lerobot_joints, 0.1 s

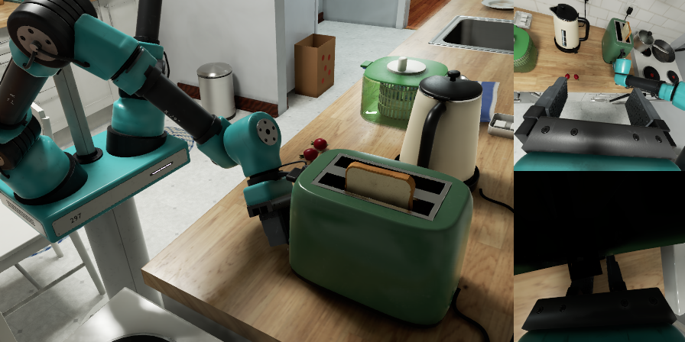R joints -21 49 101 -88 44 77, 741 -45 37, 56 -29 -78, 10 -91 40, 23. L joints -40 -22 133 -64 42 -110, 386 205 436, 84 -11 -53, -4 -99 13, 94. Camera 1140 -538 596, -57 62 -55, 76 65 -6
{"right_j1.pos": -21.1, "right_j2.pos": 49.3, "right_j3.pos": 101.4, "right_j4.pos": -87.8, "right_j5.pos": 44.5, "right_j6.pos": 77.4, "right_grip.pos": 25, "left_j1.pos": -40.1, "left_j2.pos": -21.9, "left_j3.pos": 132.5, "left_j4.pos": -63.7, "left_j5.pos": 42.3, "left_j6.pos": -109.6, "left_grip.pos": 100}

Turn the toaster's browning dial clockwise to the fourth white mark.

{"right_j1.pos": -19.5, "right_j2.pos": 47.6, "right_j3.pos": 102.2, "right_j4.pos": -85.4, "right_j5.pos": 35.5, "right_j6.pos": 78.5, "right_grip.pos": 19, "left_j1.pos": -40.1, "left_j2.pos": -21.9, "left_j3.pos": 132.5, "left_j4.pos": -63.7, "left_j5.pos": 42.3, "left_j6.pos": -109.6, "left_grip.pos": 100}
